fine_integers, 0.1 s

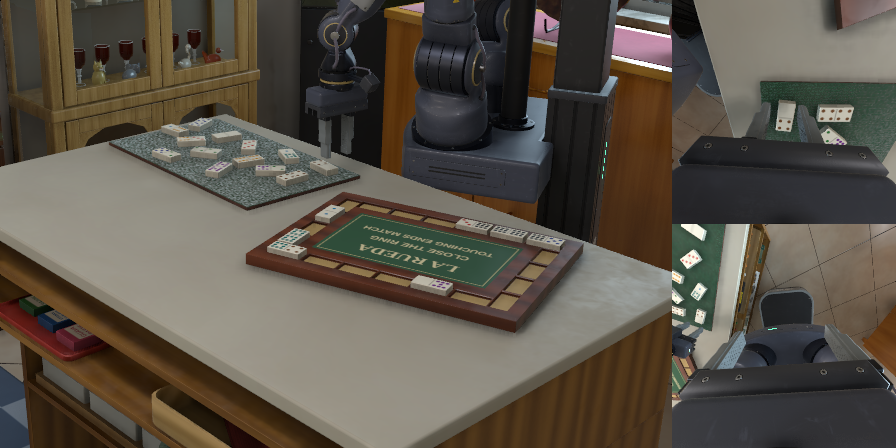R 309 3 316, 0 0 -100, 0 -100 0, 110. L 232 340 60, -1 0 -100, 53 85 0, 37. Base. Camera -447 2178 713, 32 -87 -38, -93 -35 3
30893,285,31605,31404,2,-25,11000,23208,34013,5971,-8563,-30118,6,3672,0,0,0

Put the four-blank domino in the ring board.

30884,309,31604,31407,1,-20,11000,25299,33023,5077,-8867,-30160,-33,3672,3,-2,-1
